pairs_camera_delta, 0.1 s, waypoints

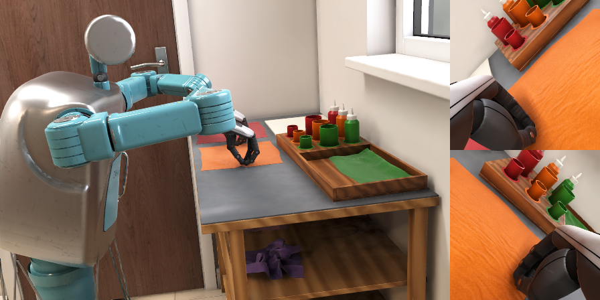R 53 33 1420, 9 96 28, 99 -11 4, 0, tips 14 44 120, 20 50 123, 4 55 121. L 36 -23 1622, 9 96 28, -99 11 -5, 0, tips 15 -42 120, 17 -51 122, 5 -61 122. Base. Camera 442, -9 -96 -28

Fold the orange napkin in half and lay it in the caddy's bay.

R: position x=-1 y=+0 z=+1 rotation rx=+0.0 ry=-0.2 rz=-0.1 thumb thumb_x=+4 thumb_y=+20 thumb_z=-9 index index_x=-1 index_y=-20 index_z=-8 middle middle_x=+0 middle_y=-4 middle_z=-1 | L: position x=+0 y=+0 z=+0 rotation rx=+0.0 ry=-0.2 rz=+0.4 grip=+12 thumb thumb_x=+1 thumb_y=+4 thumb_z=+4 index index_x=+4 index_y=-10 index_z=+4 middle middle_x=-1 middle_y=-8 middle_z=+3 | base forward=+0 left=+0 turn_left=+0.0
